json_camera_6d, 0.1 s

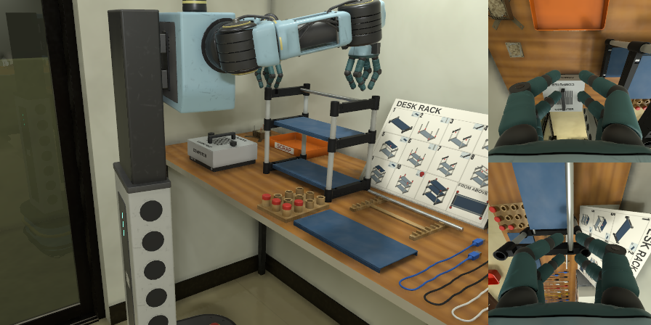R 348 -230 1313, 2 95 32, 83 -20 52, 15, tips 19 -16 130, 19 16 131, -19 16 131, -19 -15 130. L 92 -291 1660, 0 95 31, 56 26 -79, 25, tips 19 21 131, 19 -21 131, -19 -21 131, -19 21 131. Base. Camera 1297, 1 -95 -31
{"right": {"position": [0.348, -0.230, 1.313], "rotation": [-0.559, -0.252, 0.790, 0.829, -0.197, 0.524], "gripper": 0.015, "thumb": [0.019, -0.016, 0.130], "index": [0.019, 0.016, 0.131], "middle": [-0.019, 0.016, 0.131], "ring": [-0.019, -0.015, 0.130]}, "left": {"position": [0.092, -0.291, 1.660], "rotation": [0.832, -0.169, 0.529, 0.555, 0.257, -0.791], "gripper": 0.025, "thumb": [0.019, 0.021, 0.131], "index": [0.019, -0.021, 0.131], "middle": [-0.019, -0.021, 0.131], "ring": [-0.019, 0.021, 0.131]}, "base": [0.000, 0.000, 0.000]}

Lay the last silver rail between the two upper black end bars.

{"right": {"position": [0.386, -0.196, 1.255], "rotation": [-0.553, -0.256, 0.793, 0.832, -0.208, 0.513], "gripper": 0.018, "thumb": [0.019, -0.016, 0.130], "index": [0.019, 0.017, 0.131], "middle": [-0.019, 0.016, 0.131], "ring": [-0.019, -0.017, 0.131]}, "left": {"position": [0.092, -0.291, 1.660], "rotation": [0.832, -0.169, 0.529, 0.555, 0.258, -0.791], "gripper": 0.025, "thumb": [0.019, 0.021, 0.131], "index": [0.019, -0.021, 0.131], "middle": [-0.019, -0.021, 0.131], "ring": [-0.019, 0.020, 0.131]}, "base": [0.000, 0.000, 0.000]}
